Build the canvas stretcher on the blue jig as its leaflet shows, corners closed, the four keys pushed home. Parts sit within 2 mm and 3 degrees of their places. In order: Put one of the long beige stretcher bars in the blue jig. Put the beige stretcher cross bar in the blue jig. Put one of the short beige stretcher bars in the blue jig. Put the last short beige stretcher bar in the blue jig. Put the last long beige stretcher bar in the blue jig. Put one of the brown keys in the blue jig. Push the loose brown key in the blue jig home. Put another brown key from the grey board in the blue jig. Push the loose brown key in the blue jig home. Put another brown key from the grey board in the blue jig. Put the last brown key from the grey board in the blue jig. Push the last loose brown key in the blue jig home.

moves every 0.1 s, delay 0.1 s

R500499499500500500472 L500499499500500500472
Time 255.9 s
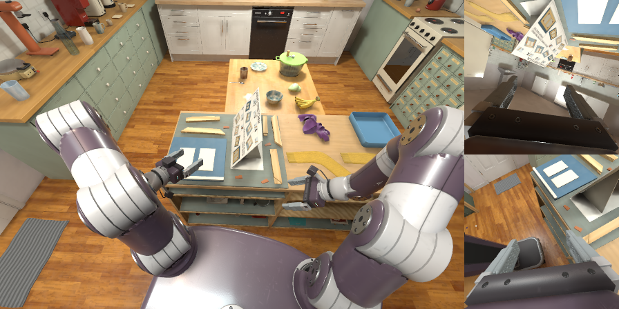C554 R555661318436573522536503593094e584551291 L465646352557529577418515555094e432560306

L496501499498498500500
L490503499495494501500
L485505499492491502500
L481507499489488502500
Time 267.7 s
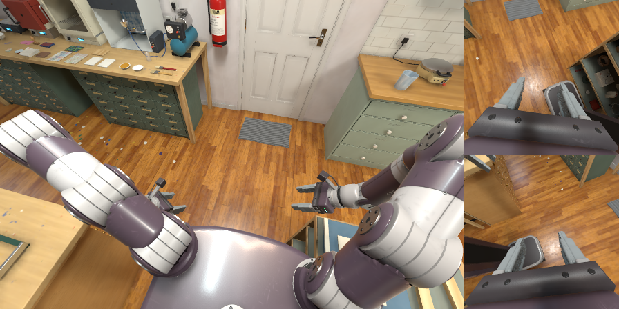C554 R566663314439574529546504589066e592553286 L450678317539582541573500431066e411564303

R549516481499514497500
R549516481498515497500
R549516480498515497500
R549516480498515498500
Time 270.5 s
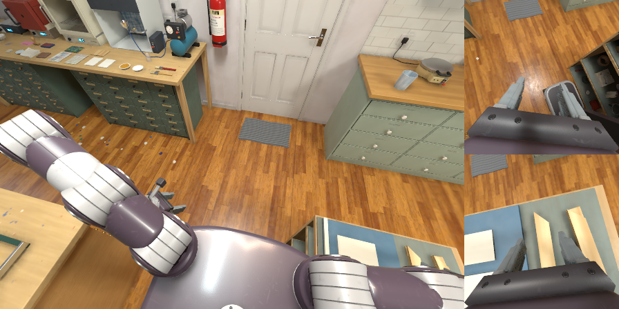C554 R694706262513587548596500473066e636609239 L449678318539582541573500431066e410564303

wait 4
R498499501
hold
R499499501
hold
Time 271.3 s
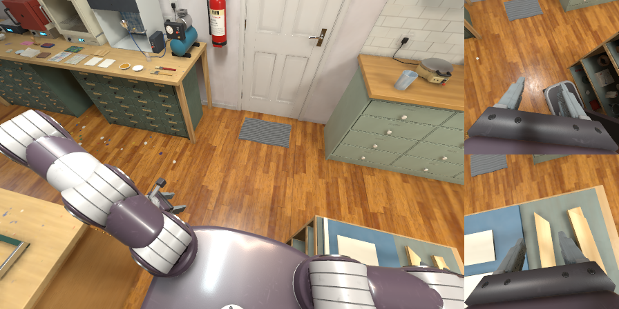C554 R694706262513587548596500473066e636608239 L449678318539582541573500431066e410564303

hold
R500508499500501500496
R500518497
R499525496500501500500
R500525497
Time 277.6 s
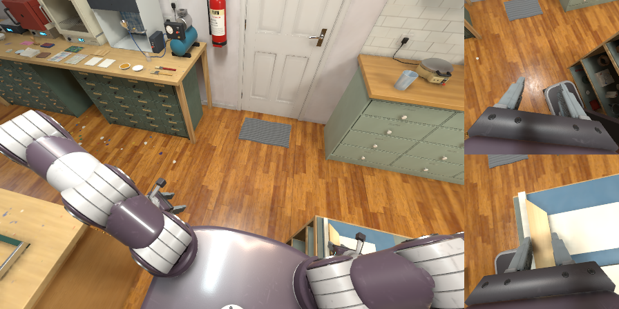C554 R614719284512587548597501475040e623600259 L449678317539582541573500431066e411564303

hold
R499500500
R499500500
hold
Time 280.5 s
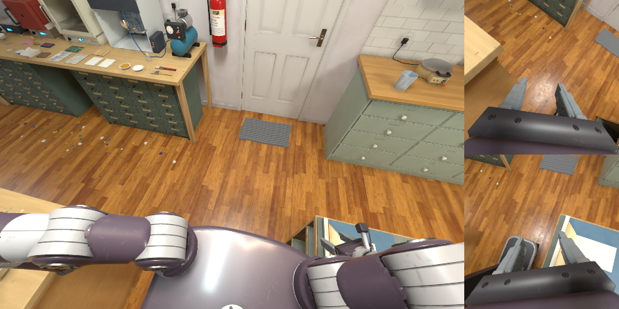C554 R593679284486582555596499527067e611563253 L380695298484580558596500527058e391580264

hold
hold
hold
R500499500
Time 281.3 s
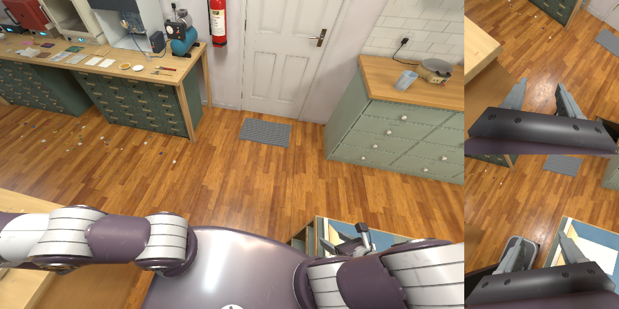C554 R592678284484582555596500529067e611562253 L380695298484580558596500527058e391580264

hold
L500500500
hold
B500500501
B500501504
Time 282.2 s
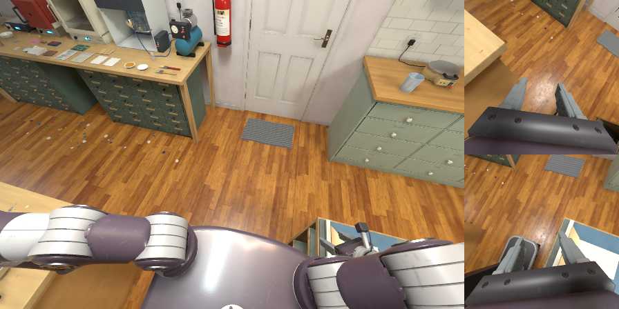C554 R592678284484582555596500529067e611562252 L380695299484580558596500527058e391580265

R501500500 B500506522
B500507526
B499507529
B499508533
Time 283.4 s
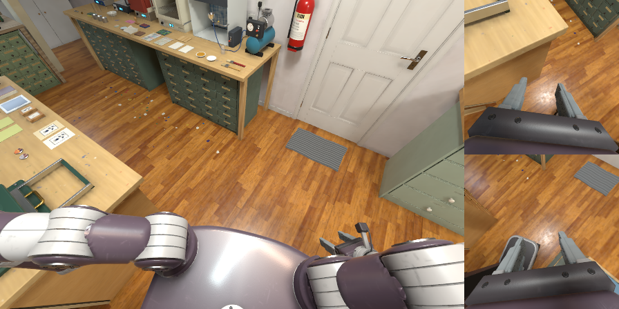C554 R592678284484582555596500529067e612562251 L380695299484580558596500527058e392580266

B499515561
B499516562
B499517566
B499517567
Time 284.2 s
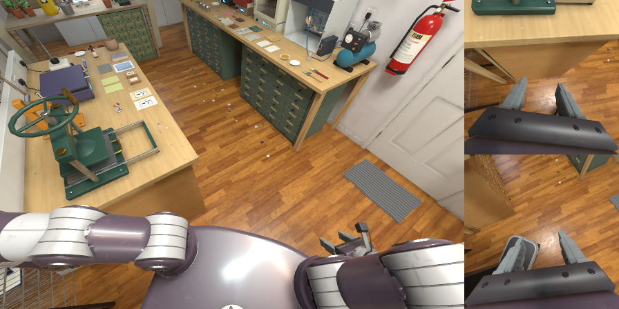C554 R592678284484582555596500529067e612562250 L380695298484580558596500527058e392580267

B499519577
B498520580
B498520581
B498520581
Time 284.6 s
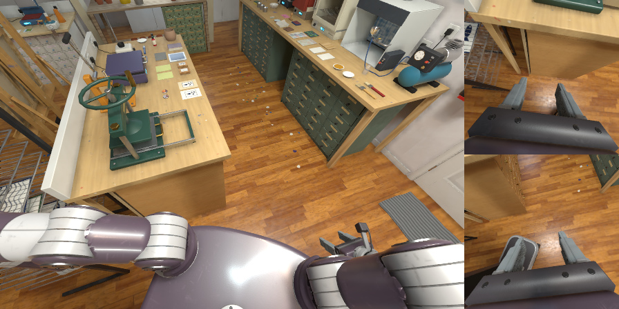C554 R592678284484582555596500529067e612562249 L380695298484580558596500527058e392580267

B498521584
B498521585
B498521584
B498521585
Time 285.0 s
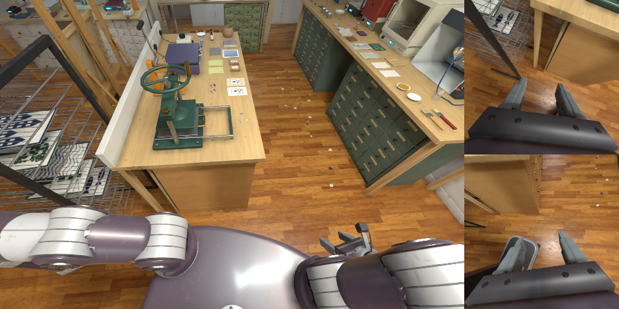C554 R592678284484582555596500529067e612562249 L380695298484580558596500527058e393580267

B498521587
B498521587
B498522586
B498522585
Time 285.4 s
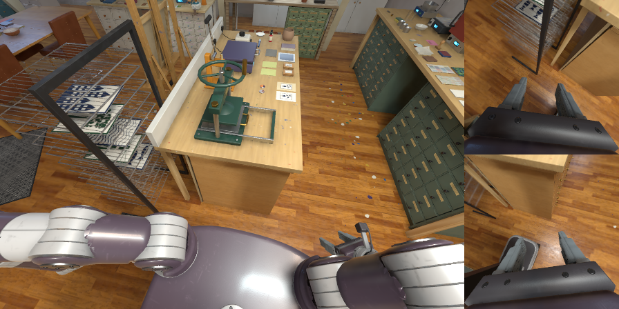C554 R592678284484582555596500529067e612562249 L380695298484580558596500527058e393580267

B498521586
B498521586
B498521586
B498521584
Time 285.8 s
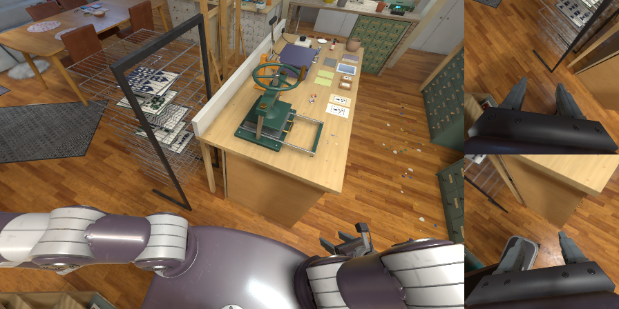C554 R592678284484582555596500529067e612562249 L380695298484580558596500527058e393580267

B498521584
B498520583
B498520581
B498520580
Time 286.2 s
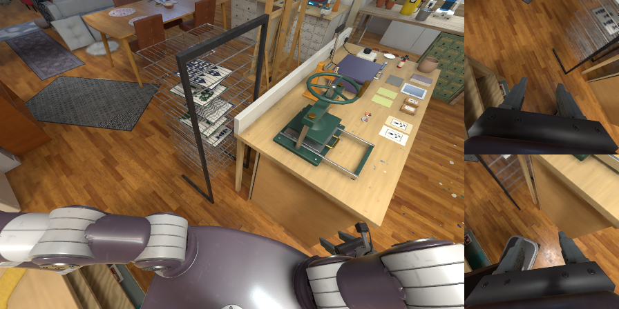C554 R592678284484582555596500529067e612562249 L380695298484580558596500527058e393580267

B498519578
L501499500 B499520578
B499519575
B498518573
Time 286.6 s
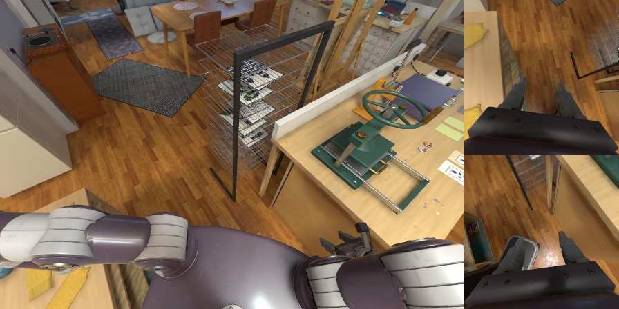C554 R592678284484582555596500529067e612562250 L380695299484579559596500527058e392580267

B498518571
B499517570
B499516568
B499516564
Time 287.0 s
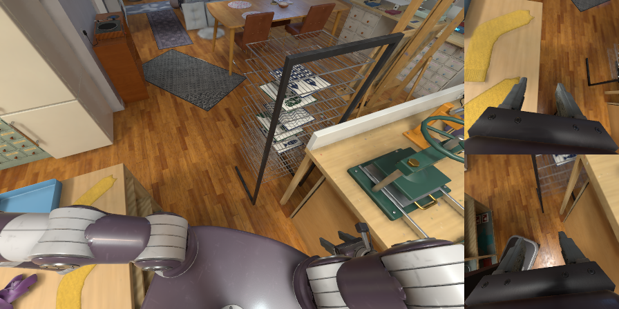C554 R592678284484582555596500529067e612562250 L381695299484580558596500527058e392580267

B499516562
B499515560
B499514556
B499513554
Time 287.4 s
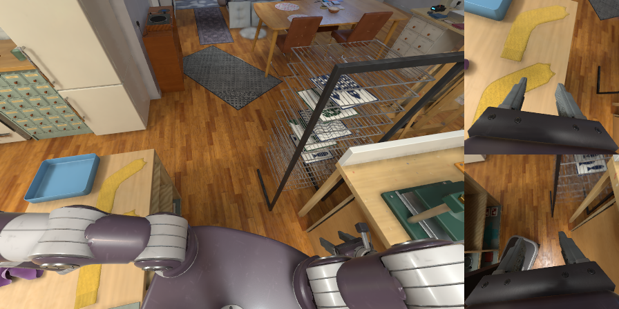C554 R592678284484582555596500529067e612562250 L381695298484580558596500527058e392580266

B499513552
B499512548
B499511545
B499510542
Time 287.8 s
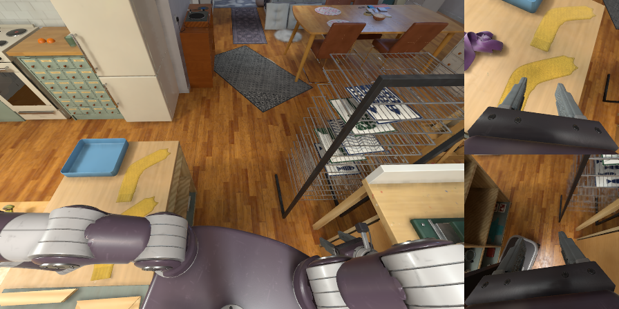C554 R592678284484582555596500529067e612562251 L380695299484580558596500527058e392580266

B500510538
B500509535
B500508531
B500507528
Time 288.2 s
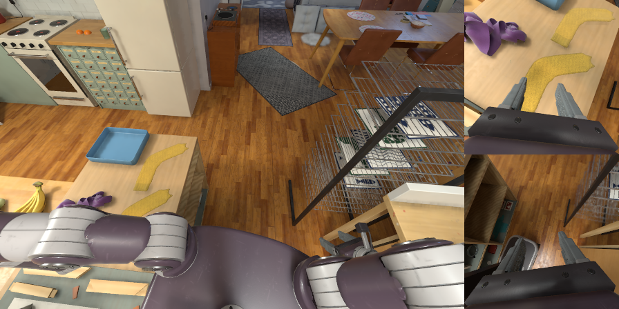C554 R592678284484582555596500529067e612562251 L381695299484580558596500527058e392580265

B500506525
B499505521
B499504517
B500503513
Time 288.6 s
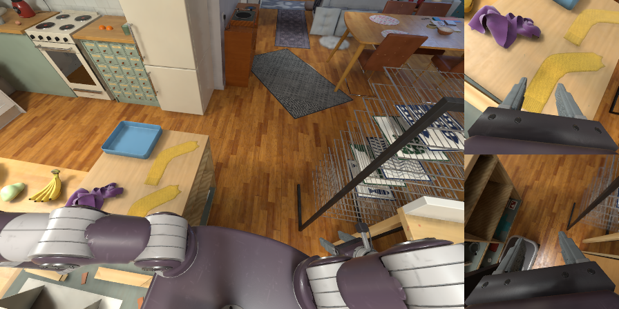C554 R592678284484582555596500529067e611562252 L380695298484580558596500527058e391580265

B500503510
B500502507
hold
hold
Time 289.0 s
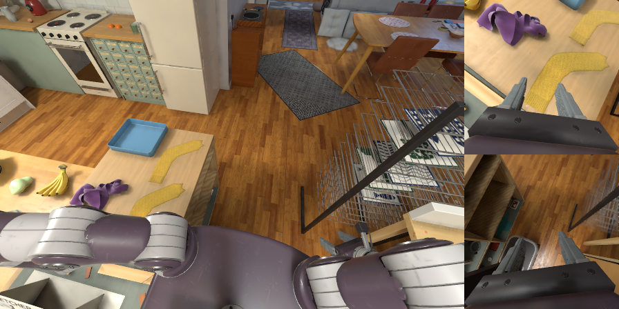C554 R592678284484582555596500529067e611562253 L381695299484580558596500527058e391580264

hold
hold
L498500498499499501500
L495502495497499502500
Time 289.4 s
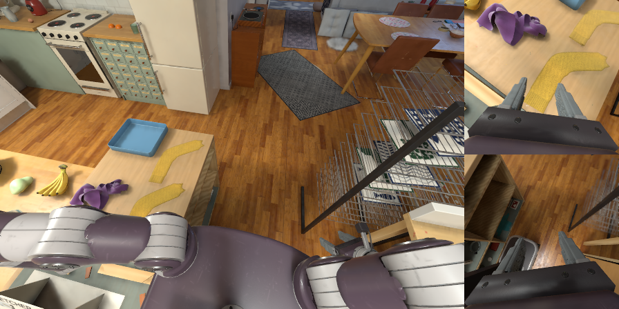C554 R592678284484582555596500529067e611562253 L380695299484580558596500527058e391580264

L492505491495498503500
L489506487492496504500
L486507482490495504500
L485509477488495504500
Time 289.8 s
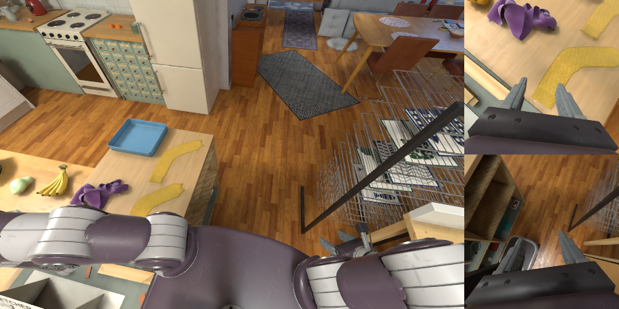C554 R592678284484582555596500529067e611562253 L376698294477584550595507531058e391580264

L486510472486494504500
L488509468484494503500
L492509466483493500500
L498509465482493498500
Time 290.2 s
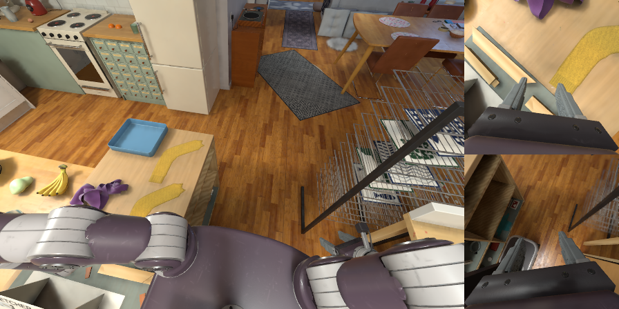C554 R592678284484582555596500529067e611562253 L370702281470591529592519536058e391581264

L503508466482493495500
L509507468484492492500
L515506474487492490500
L520505481491492487500
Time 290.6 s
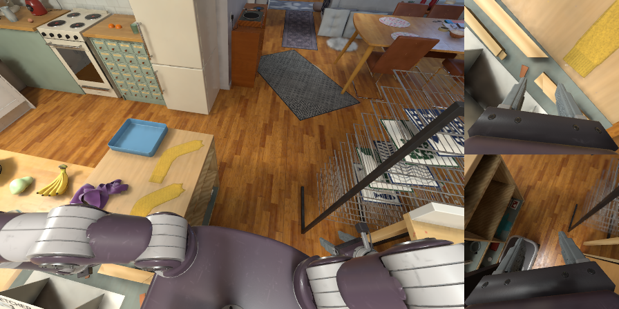C554 R592678284484582555596500529067e611562253 L372706266477597504589519541058e391581264

L522503489495493486500
L523502499499493486500
L522501510504493487500
L517501519508493489500e499501501
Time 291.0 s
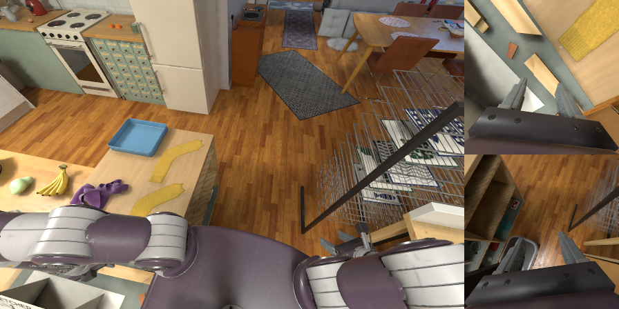C554 R592678284484582555596500529067e611562253 L381708263497600498587503550058e391581264

L510499525512493492500e499501500
L501496531515493496500e499501499
L491494532516493501500e499502499
L483493532516493505500
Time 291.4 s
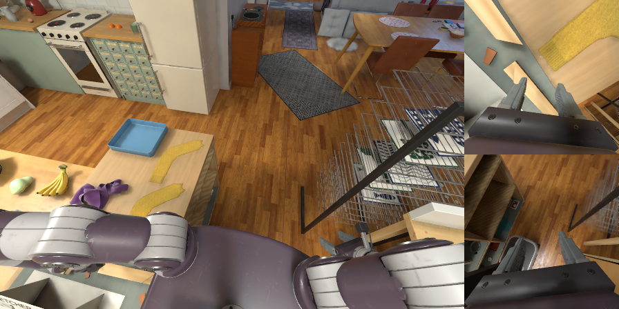C554 R592678284484582555596500529067e611562253 L384707275506598517581485557058e390581265

L476491530516493508500
L471489526515493511500
L467488520513493513500
L465487514510494514500
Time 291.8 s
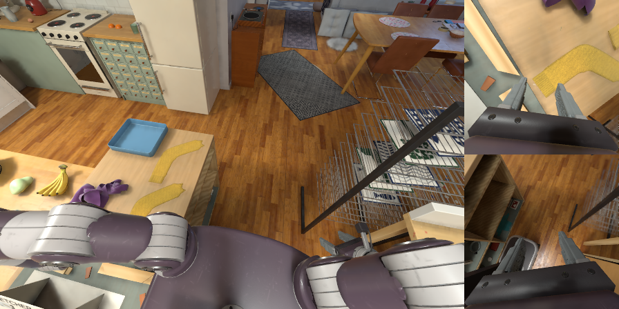C554 R592678284484582555596500529067e611562253 L372703287490592538576482562058e391582265

L466486509507494515500
L468487505505494515500
L472488502504494513500
L476489500503495511500
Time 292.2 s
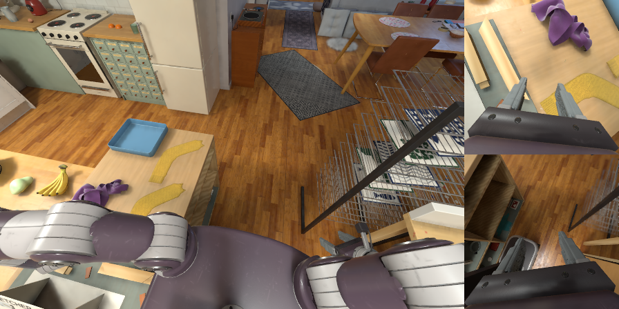C554 R592678284484582555596500529067e611562253 L358698291468584544573492568058e393583265

L481491498501496509500
L486494498500497507500
L493496499500498504500
hold
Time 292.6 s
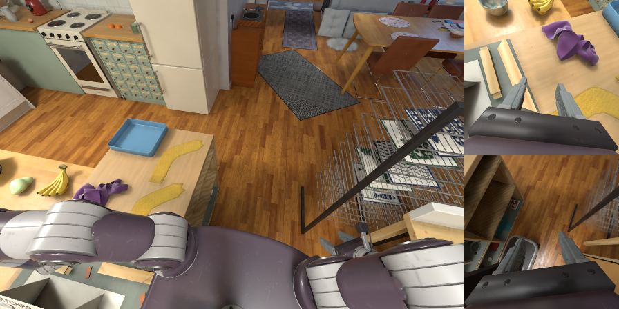C554 R592678284484582555596500529067e611562253 L350695290456578544570500571058e394583265

L500499500
hold
hold
L490504494500495500500
L477510487501490500500
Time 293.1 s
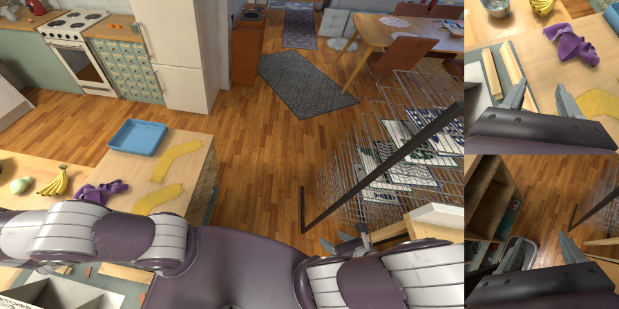C554 R592678284484582555596500529067e611562253 L349695289455578543569500573058e394583265

L467514480501487501500
L460517476500484501500
L457518474500482501500
L458518474500482501500
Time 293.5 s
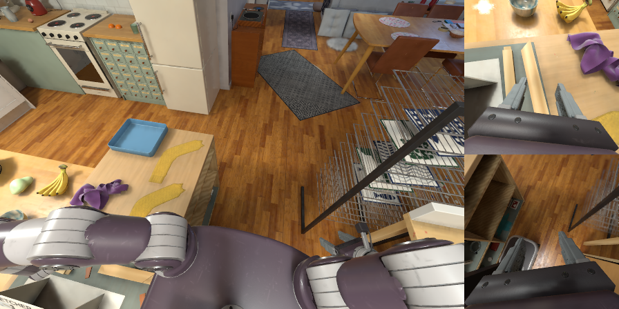C554 R592678284484582555596500529067e611562253 L333703281447578533552499585058e390592263

L460517475500483501500
L464515477499484502500
L473511482499487502500
L481507488500491501500
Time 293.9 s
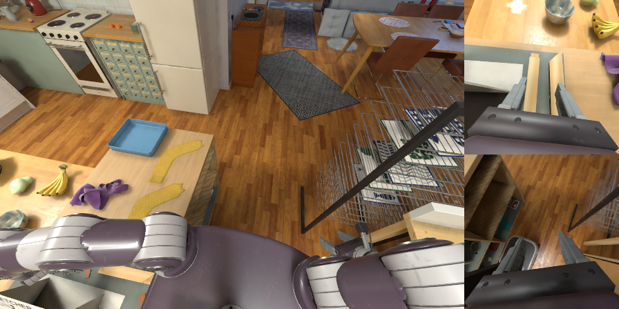C554 R592678284484582555596500529067e611562253 L317711270439577520530499595058e388605261

L488503493500495501500
L494500496499497501500
hold
hold
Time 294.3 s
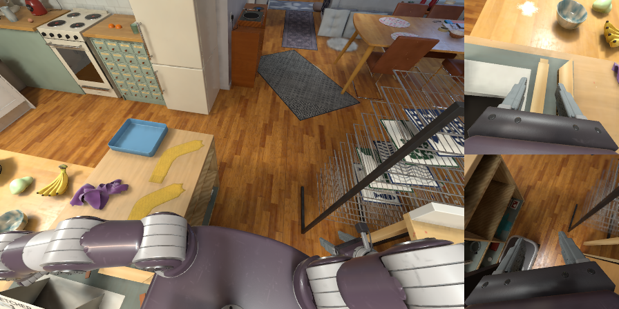C554 R592678284484582555596500529067e611562253 L312712267438577515523500597058e387610261

hold
hold
hold
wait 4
L493493503
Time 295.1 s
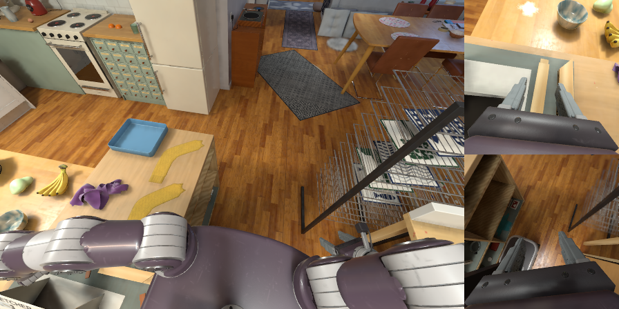C554 R592678284484582555596500529067e611562253 L312712267437577515523500597058e387610262

L486487505
L487487506500501499500
L489490504
L493493503
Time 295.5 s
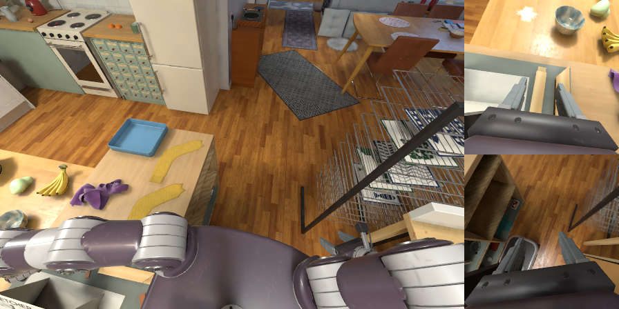C554 R592678284484582555596500529067e611562253 L307708269438577516524500597058e386609263

L497495502
L499497501
hold
hold
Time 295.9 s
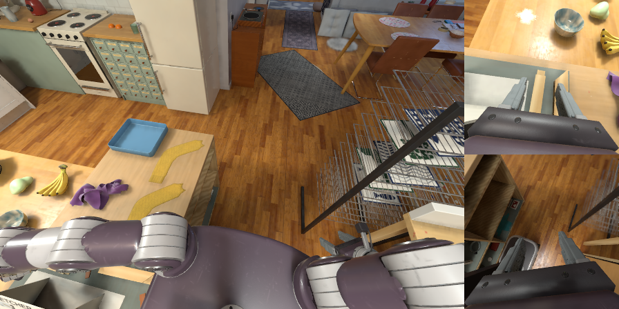C554 R592678284484582555596500529067e611562253 L305707270438577516524500597058e385609263

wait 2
L495492502
L489486503
L489487504
L492490503
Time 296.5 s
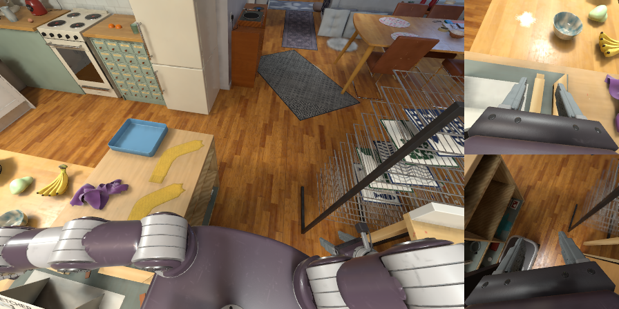C554 R592678284484582555596500529067e611562253 L302704270438577516524500597058e385608264

L495493502
L497495501
hold
hold
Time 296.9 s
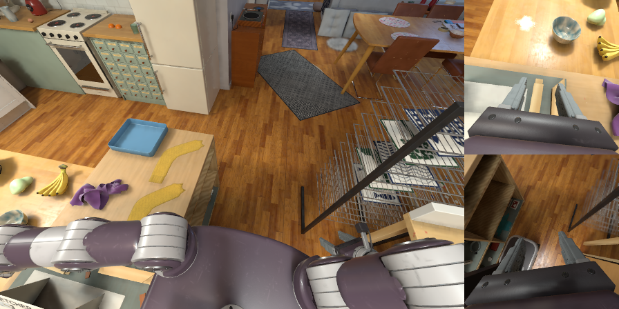C554 R592678284484582555596500529067e611562253 L299701271438577516524500597058e385608264

hold
hold
hold
L509509498500500500479
L517521496
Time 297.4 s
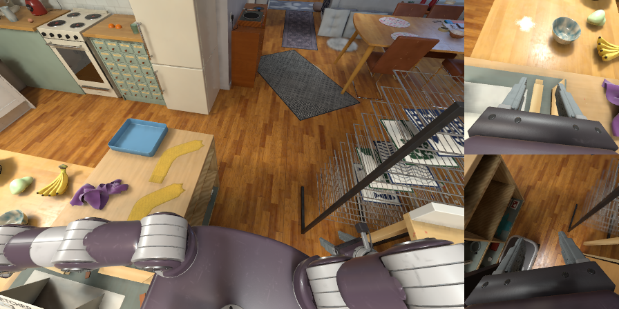C554 R592678284484582555596500529067e611562253 L300702271438577516524500597053e385608264

L521528495500501501500
L522530495
L518530496
L511526497
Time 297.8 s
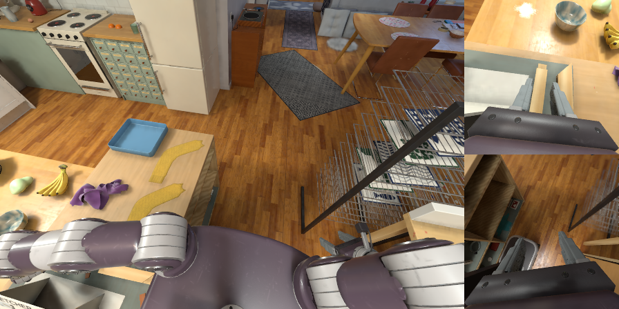C554 R592678284484582555596500529067e611562253 L308714269438577516525500597037e386614262

L506520499
L502512500
L501505500
hold
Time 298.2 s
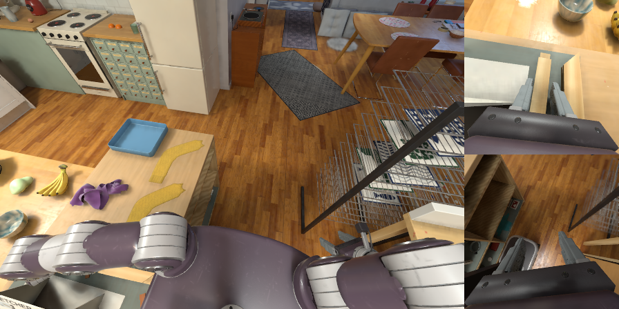C554 R592678284484582555596500529067e611562253 L310723268438577516525500597037e387622262

hold
L501498501500500500463
hold
hold
hold
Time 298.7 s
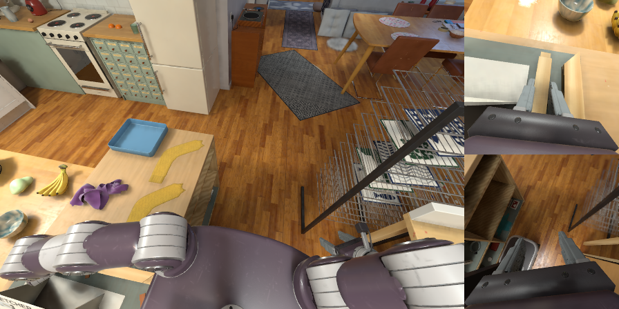C554 R592678284484582555596500529067e611562253 L310723268438577516525500597029e387622262

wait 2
L501486500
L502473501
L509469507500504500500
Re499500500 L518472514500508500500e498463502
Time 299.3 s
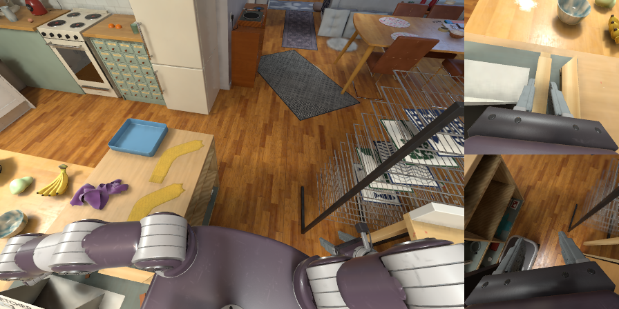C554 R592678284484582555596499529067e611562253 L311717268438577516525500597029e387616262

Re498500500 L529480522500513500500e499467503
L536487528500517500500
L540490531500519500500
L541490532500520499500
